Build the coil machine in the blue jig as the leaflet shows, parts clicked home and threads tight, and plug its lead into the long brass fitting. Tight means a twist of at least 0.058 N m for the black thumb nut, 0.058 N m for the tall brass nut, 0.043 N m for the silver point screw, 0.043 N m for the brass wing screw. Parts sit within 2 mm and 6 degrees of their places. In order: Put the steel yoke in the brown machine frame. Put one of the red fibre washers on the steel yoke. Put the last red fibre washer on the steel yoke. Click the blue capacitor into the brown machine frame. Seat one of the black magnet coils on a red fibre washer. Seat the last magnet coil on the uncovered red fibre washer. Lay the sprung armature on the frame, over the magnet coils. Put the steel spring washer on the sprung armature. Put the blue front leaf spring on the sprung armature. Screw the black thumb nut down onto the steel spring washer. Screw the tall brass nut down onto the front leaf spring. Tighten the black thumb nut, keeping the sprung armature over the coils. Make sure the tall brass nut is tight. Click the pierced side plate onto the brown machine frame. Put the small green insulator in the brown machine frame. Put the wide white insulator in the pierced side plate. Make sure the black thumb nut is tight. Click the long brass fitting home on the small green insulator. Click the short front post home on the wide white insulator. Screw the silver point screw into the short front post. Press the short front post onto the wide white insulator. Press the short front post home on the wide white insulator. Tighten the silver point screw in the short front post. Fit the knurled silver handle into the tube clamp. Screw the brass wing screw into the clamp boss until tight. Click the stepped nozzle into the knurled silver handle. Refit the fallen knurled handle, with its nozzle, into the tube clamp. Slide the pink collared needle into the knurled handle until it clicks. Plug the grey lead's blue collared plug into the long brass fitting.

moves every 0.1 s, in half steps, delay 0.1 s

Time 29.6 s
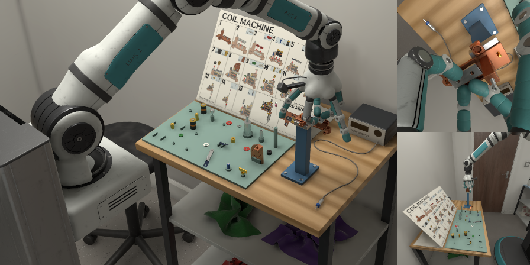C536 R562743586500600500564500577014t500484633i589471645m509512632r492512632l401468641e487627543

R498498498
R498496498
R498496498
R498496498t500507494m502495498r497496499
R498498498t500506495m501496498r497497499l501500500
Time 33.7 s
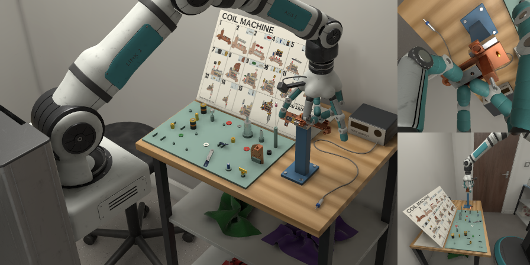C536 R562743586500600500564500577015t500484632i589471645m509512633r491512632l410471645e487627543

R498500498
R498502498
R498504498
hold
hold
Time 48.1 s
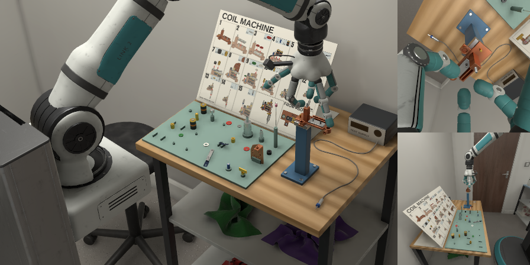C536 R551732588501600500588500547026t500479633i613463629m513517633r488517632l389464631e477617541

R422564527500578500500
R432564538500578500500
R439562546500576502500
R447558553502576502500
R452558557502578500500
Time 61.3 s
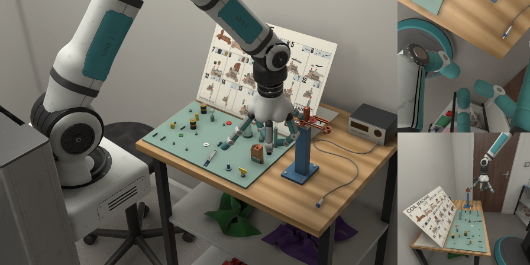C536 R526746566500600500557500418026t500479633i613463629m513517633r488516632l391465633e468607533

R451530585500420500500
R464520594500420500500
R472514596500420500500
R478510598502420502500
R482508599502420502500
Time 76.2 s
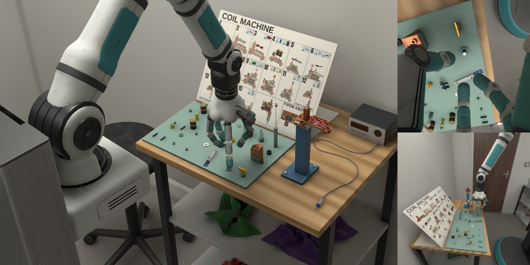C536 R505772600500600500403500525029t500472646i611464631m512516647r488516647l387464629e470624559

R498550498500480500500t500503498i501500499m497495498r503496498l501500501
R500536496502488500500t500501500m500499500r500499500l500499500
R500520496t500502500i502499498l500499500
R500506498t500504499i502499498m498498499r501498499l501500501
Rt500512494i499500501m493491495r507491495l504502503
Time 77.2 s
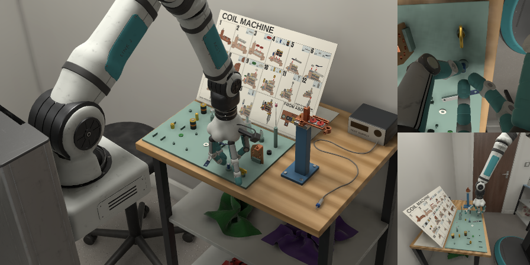C536 R504783601500600500401500511016t500483646i611464631m509513646r491513646l387463629e473632564

R500516498
R500508498r499501500
hold
hold
hold
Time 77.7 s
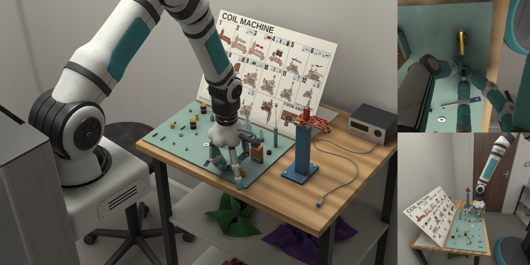C536 R505787601500600500401500511020t500482647i613463629m511515647r490515647l387463629e474634565

hold
Rt500503500m498498500r501498500
Rt500506500m496496500r503496500
Rm496495500r503496500
Rt500506500m496495500r503496500
Rt500506499m496495499r503495499
Rt500506499m496494499r503495499
Rt500502499m496495501r501498499
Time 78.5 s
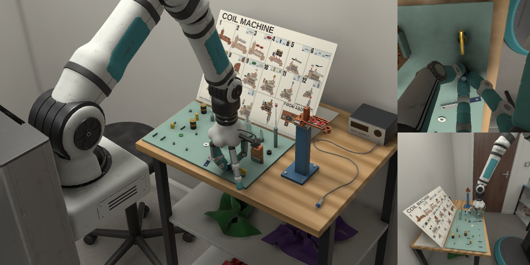C536 R505787601500600500401500511006t500490647i613463629m506509648r493510647l387463629e474633565

Rt500509495i499501501m495493495r505494496l502501502
Rt500517489i496501504m491487489r509488491l505502505
R500500498t500517489i493502506m491488488l506502505
Rt500515490i492503506m492489490r509489492l506502505
Ri494502505l506502505
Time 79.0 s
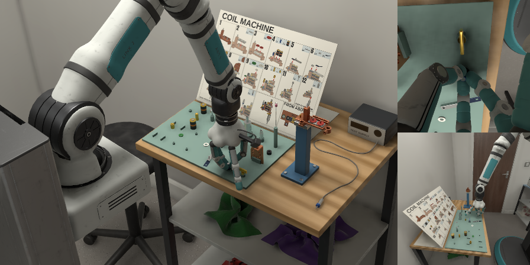C536 R505787601500600500401500511003t500492646i608465634m505507647r493509647l392465634e474634565

Ri494502505l506502505
Rt500513491i494502504m491489491l506502505
Ri496501503r508488491l506502504
Rl503501502
R500490498i497501502
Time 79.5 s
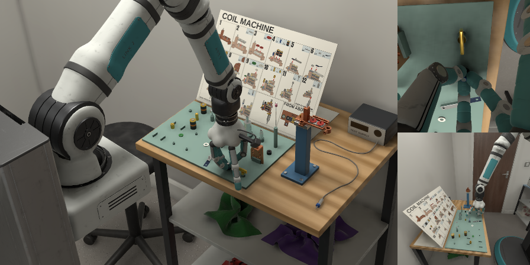C536 R505787601500600500401500511003t500492646i599468640m506508647r494509647l399468640e474634565

R502480496i499500500r507489492l502501501
R507468492
R517458485500504500500i499500500m490490492l503501502
R537438476500512500500i496501502l504501502
R554422466500518500500i495502503r508489492
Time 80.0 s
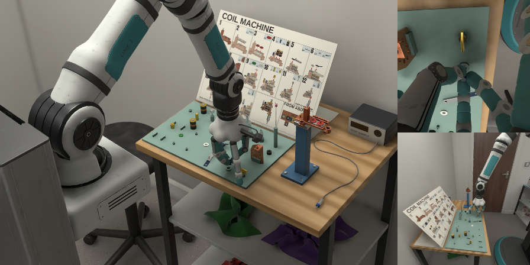C536 R507779599500600500401500513003t500492646i597468641m506508647r494509646l403469642e473627559

R568412464500524500500t500514491i495502503m490488490r509488491l502500501
R578410467500526502500t500516490i496502502m489487489r510486490l502500501
R587412474498524502500t500518488m487486487r511485488l502501501
R591414480498518500500t500519487m487485487r511484488l502501501
R591416484500510500500i498501501
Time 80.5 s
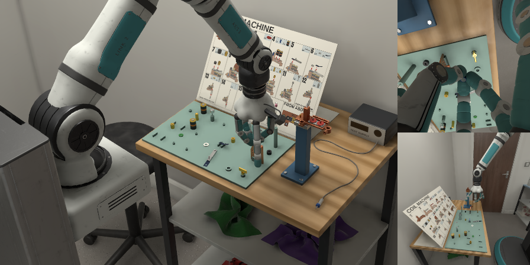C536 R527756591499600500406499534003t500492646i591471644m506507646r494509646l408470644e475618547

R591418484l501500500
R587426484
R579440487i499500500l502500500
R556470490
R532498494
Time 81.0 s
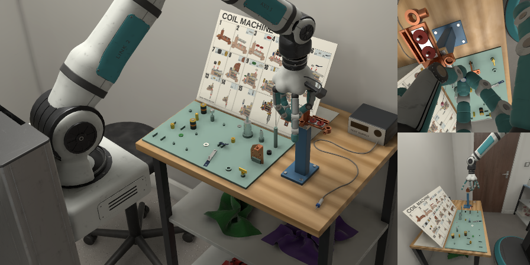C536 R550738588499600501407499536002t500492646i589471645m505507646r494509646l410470644e479619542

R514506497
R504502498500500498500
hold
hold
R496500500
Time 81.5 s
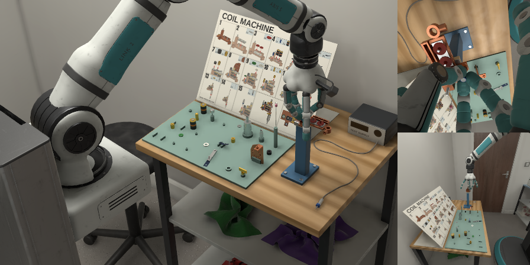C536 R553739587500600500407499536002t500492646i589471645m505507646r494509646l411470644e481620542

R496502502
hold
hold
Rm486486487r512484487l500501501
hold
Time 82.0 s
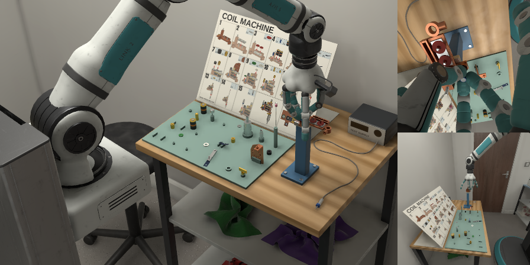C536 R552739588500600500407500536002t500492646i589471645m505507646r494509646l410471644e480620542

hold
R500500500
R500502500500500498500
R500502498
R498502498
R498502498
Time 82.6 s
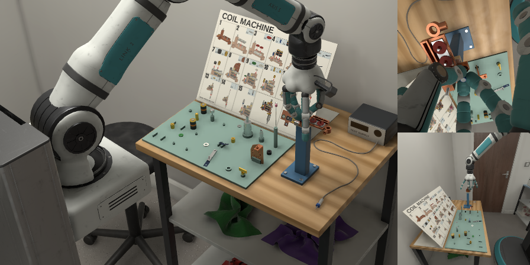C536 R553740588501600500407500536002t500492646i589471645m505508646r494509646l410471645e481620542

R498504498
hold
hold
R500502498
R500506498
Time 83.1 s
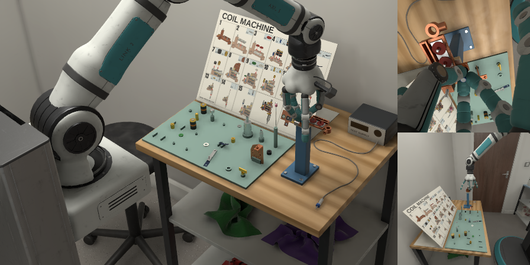C536 R553740588501600500407500536002t500492646i589471645m505508646r494509646l410471645e481621542

R498508498
R498510498
R498512498
R498514500
R498516500
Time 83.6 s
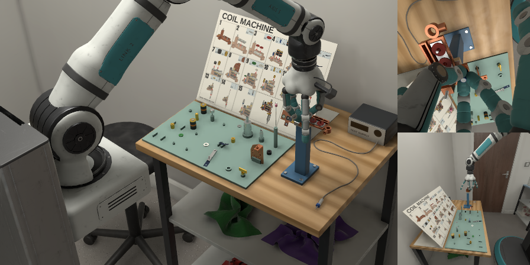C536 R553741588501600500407501536002t500492646i589471645m505507646r494508646l410471645e481621543

R498512498
R498516498
R498516498
R498516498t500518488m485487488
hold
Rt500520486m489485488r511485489
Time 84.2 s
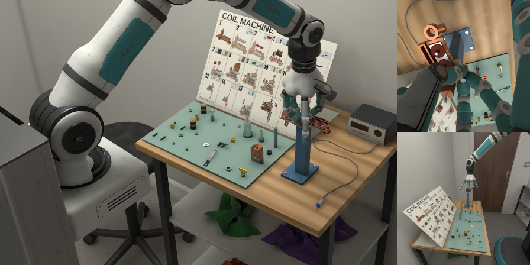C536 R553742588501600500407501536002t500492646i589471645m506507646r494508646l410471645e481622543

hold
hold
R498510500
R498502500
R498496498
R498492498
R498492498
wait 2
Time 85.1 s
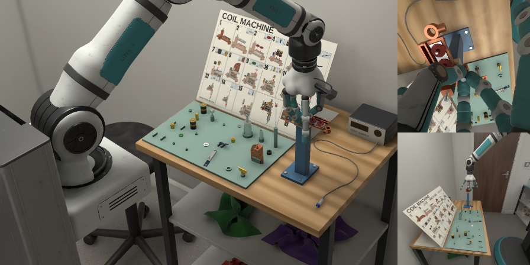C536 R553742588500600500407500536002t500492646i589471645m506507646r494509646l410471645e481621543

Rt500510493m494492494r506492494
Rt500501500m500499500r501500500
Rt500499500m500501500r500501500
Rm500501500r499501500
Rt500500499m500501499
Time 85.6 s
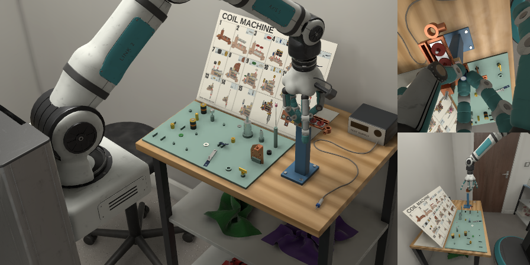C536 R553741588501600500407500536007t500490647i589471645m507508647r493510647l410471645e481621542

Rt500500499r499501499
Rt500497499m502503499r498503500
Rt500497499m502503499r499502500
hold
Rt500498500i511496494m501502500l489496494
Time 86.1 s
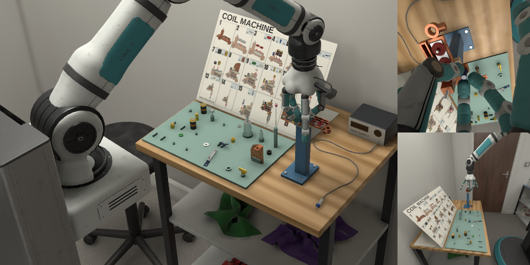C536 R553741588500600500407500536012t500487646i589471645m509511646r492512646l410471645e481621542

Rt500498501i516495491m500501501l484495490
Ri516495490r499500500l484494489
Ri513496490l487495490
Ri509497492l491497493
Ri507498494l494498495
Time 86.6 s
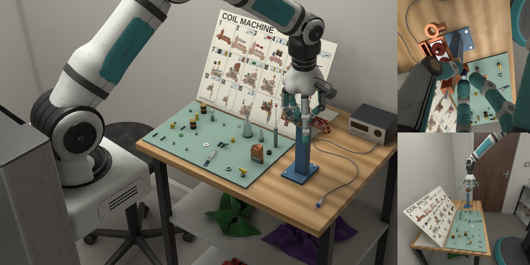C536 R553741588500600500407500536015t500485646i607465634m509512647r491512646l392465633e481621542

R498484498t500496500m502503500r498503500
R496458500t500493500m504506500r496506500
R474456508t500493500m504506500r496506500l499500499
R435482522500496500500
R408514534500494500500
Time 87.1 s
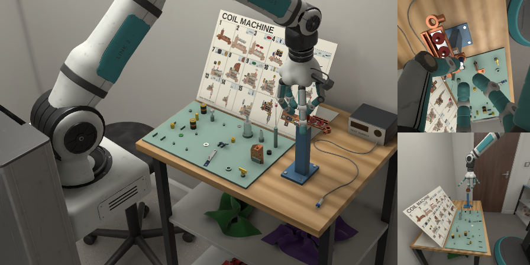C536 R549735589501600500407500536027t500478647i613464629m513517646r487517646l388464630e478617541

R400536536500494500500l498499498
R402548536500492502500
R404554536500492502500l498499498
R406556538500492500500
R409554544500490500500
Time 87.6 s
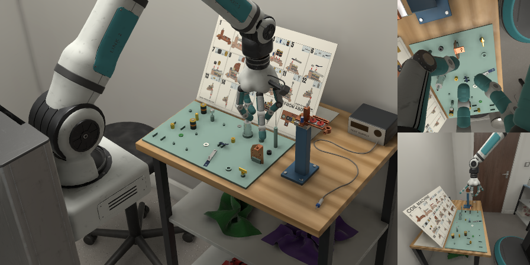C536 R523746600500600500405500530030t500477647i613464629m514518647r487518646l387463629e469614547

R411552552502490502500
R416550558502490502500
R422550565500490500500
R429546575500490500500
R433544580502492502500
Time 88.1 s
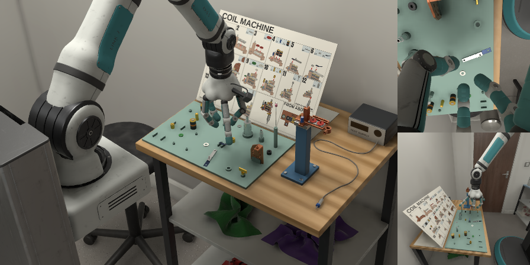C536 R499762618500600499402501520030t500477647i613464629m514518647r487518646l387463629e462622563

R441542586502492502500
R446540592502492500500
R450538593502492500500
R454536589502492500500
R459534581
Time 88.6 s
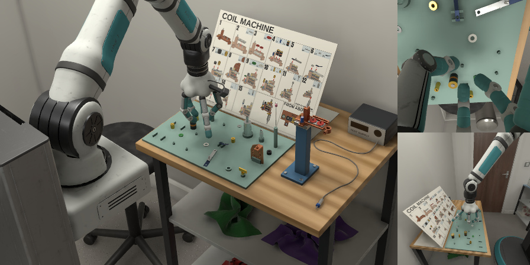C536 R485773643500600500401500513030t500477647i613464629m514518647r486518646l387463629e456637578

R468530562502496500500
R478526537
R491516517
R496506504
hold
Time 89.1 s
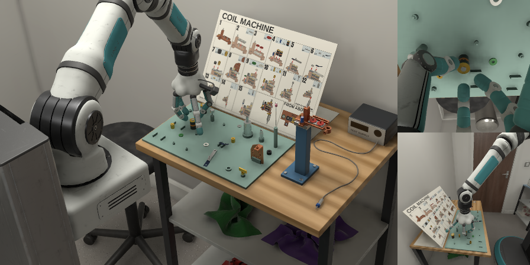C536 R480779653500600500401500511030t500477647i613464629m514518647r486518646l387463629e454645584

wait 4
R502496498
hold
hold
R500498496
hold
R500500496
R500518496
